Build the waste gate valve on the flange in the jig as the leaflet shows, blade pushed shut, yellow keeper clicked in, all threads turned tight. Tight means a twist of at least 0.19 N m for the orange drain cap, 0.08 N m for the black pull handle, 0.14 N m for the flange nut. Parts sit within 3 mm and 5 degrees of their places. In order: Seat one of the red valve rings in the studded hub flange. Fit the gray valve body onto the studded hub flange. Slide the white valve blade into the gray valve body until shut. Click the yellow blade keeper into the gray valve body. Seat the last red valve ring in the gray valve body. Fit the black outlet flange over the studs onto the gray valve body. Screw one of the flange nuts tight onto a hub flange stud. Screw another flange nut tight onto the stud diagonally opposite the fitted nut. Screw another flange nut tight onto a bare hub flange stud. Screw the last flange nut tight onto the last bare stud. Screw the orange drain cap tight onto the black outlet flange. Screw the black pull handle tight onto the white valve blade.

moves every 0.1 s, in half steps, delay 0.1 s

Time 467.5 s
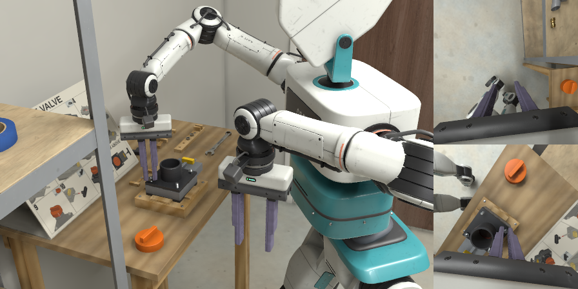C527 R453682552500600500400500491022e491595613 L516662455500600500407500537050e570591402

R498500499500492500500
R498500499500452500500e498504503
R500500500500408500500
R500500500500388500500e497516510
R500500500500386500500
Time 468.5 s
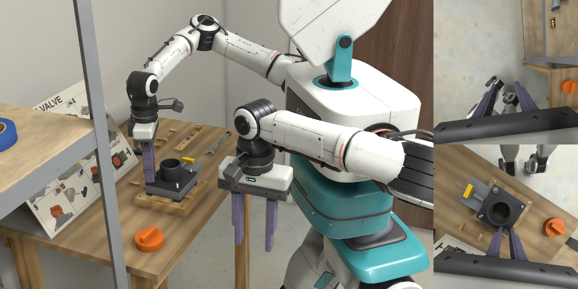C527 R453682552499600500520500402019e489602617 L516662455500600500407500537050e570591402

R500500500501386498500e496512502
R500502500501386498500
R500500500500386500500e497510500
R500500500499386502500
R500500500499386502500
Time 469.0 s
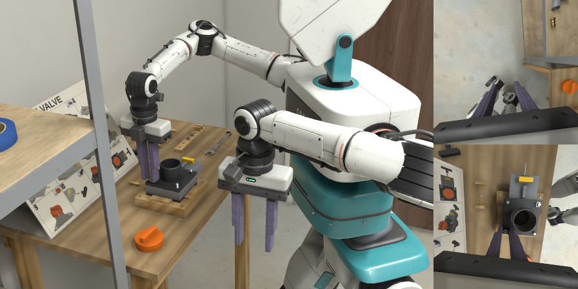C527 R453682551500600500596500472019e488606618 L516662455500600500407500537050e570591402

R500502500500388500500e497508500
R498500499502386501500
R498498499502386501500
R502502501500386500500e499508502
R500502500500386500500
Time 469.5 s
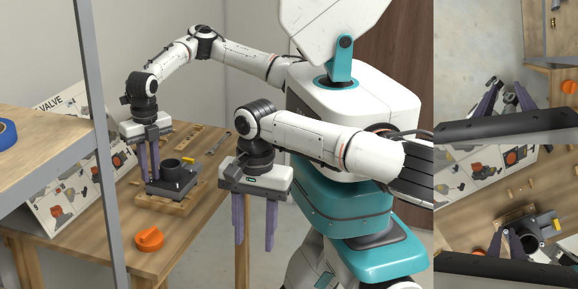C527 R453682552500600500569500572019e488609618 L516662455500600500407500537050e570591402

R500500500500386500500
R500500500500386500500e499508502
R500500500500386500500
R500500500500386500500
R500500500500394500500e499508502
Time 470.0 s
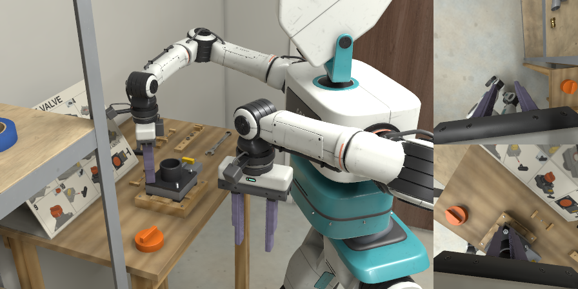C527 R453682551500600500468500595019e487612618 L516662455500600500407500537050e570591402

R500500500500434500500
R500500500500478500481
hold
hold
hold
